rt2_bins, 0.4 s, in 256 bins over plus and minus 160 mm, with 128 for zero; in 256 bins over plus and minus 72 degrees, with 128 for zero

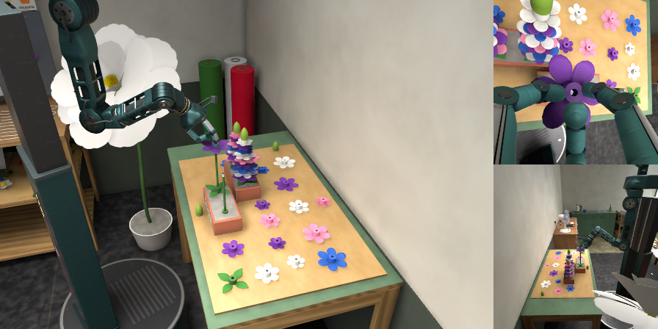R 367 -232 1028, 34 -44 -83, -74 -67 5, 24, tips 0 -22 143, 15 8 156, 19 -11 99. Base. Camera -255 -1265 1731, 50 67 -55, 80 -60 -1

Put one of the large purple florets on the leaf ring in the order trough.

0 127 128 106 126 128 128 219 128 128 128 128 128 128 128 128 128 128 128 128
